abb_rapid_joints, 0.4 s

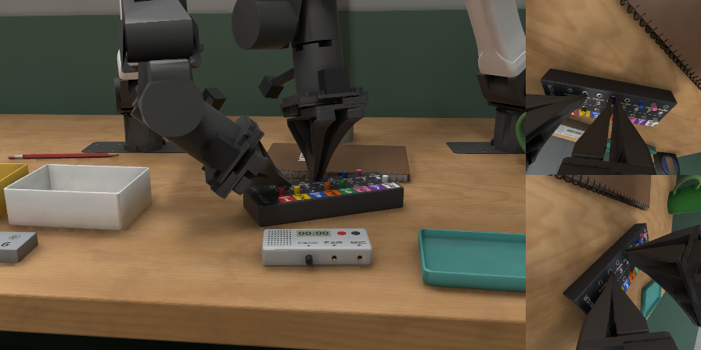R joints 20 27 107 36 39 13, 336 -52 35, -16 77 -62, -12 61 78, 0. L joints 52 30 84 62 105 74, 312 -14 40, 24 11 -96, -38 92 1, 6. Camera 1034 -13 263, -95 -9 -30, -8 100 -2
T_ROB_R: MoveAbsJ [20.0,26.8,107.3,36.0,39.2,13.5], vmax, fine, tool0;
T_ROB_R: g_MoveTo 0.0;
T_ROB_L: MoveAbsJ [51.6,29.8,84.1,62.5,104.9,73.7], vmax, fine, tool0;
T_ROB_L: g_MoveTo 5.5;

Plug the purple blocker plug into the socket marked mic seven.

T_ROB_L: MoveAbsJ [51.5,27.7,82.0,64.8,104.9,73.2], vmax, fine, tool0;
T_ROB_L: g_MoveTo 0.0;
